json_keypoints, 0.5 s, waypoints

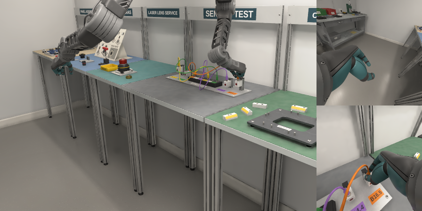R -32 -361 94, 26 -53 -81, -89 -46 2, 0, tips 17 37 123, 17 56 125, 7 45 63, -10 43 56. L 533 334 206, 29 -53 -79, -85 -52 4, 15, tips 15 -26 124, 15 -68 125, 7 -44 75, -10 -40 66. Base. Camera -776 1165 539, 62 -71 -34, -76 -64 -6
{"right": {"points": [-62.7, -296.8, 191.0, -22.7, -356.1, 94.1, -40.5, -365.2, 94.5], "thumb": [17.2, 37.0, 123.0], "index": [17.2, 55.7, 124.9], "middle": [6.6, 45.1, 62.9], "ring": [-9.9, 43.3, 55.6]}, "left": {"points": [498.1, 398.6, 301.1, 518.2, 325.2, 206.7, 548.2, 343.7, 205.3], "thumb": [14.8, -25.8, 124.4], "index": [15.1, -68.2, 125.3], "middle": [6.6, -43.8, 74.5], "ring": [-9.9, -40.3, 65.8]}, "base": [0.0, 0.0, 0.000]}

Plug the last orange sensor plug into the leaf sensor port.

{"right": {"points": [-62.1, -296.6, 192.5, -21.9, -355.0, 95.1, -39.7, -364.1, 95.3], "thumb": [19.0, 67.0, 107.7], "index": [22.2, 24.8, 107.8], "middle": [6.5, 45.0, 63.6], "ring": [-9.9, 43.3, 55.5]}, "left": {"points": [498.2, 399.8, 301.8, 518.2, 326.5, 207.3, 548.3, 345.0, 205.9], "thumb": [15.0, -25.8, 124.4], "index": [15.0, -67.9, 125.2], "middle": [6.6, -43.9, 74.7], "ring": [-9.9, -40.4, 65.5]}}
